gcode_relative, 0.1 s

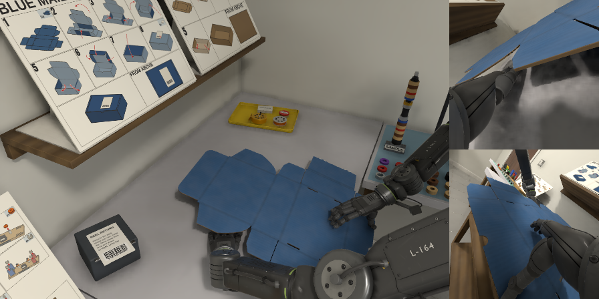R 352 -111 752, 20 25 -95, 59 74 32, 81, tips 13 -31 89, 18 110 90, 3 110 91, -11 111 88, -26 105 70. L 590 160 730, 14 -28 -95, -62 72 -31, 25, tips 47 -87 62, 22 -121 81, 4 -129 86, -15 -121 82, -33 -101 74. Base. Camera 214 721 1507, 48 -69 -54, -82 -57 0

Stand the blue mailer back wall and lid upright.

T1 G91 G1 X-0.2 Y0.0 Z0.8 A-1.9 B1.8 C-0.1 S80.6
T2 G91 G1 X0.1 Y-1.0 Z0.0
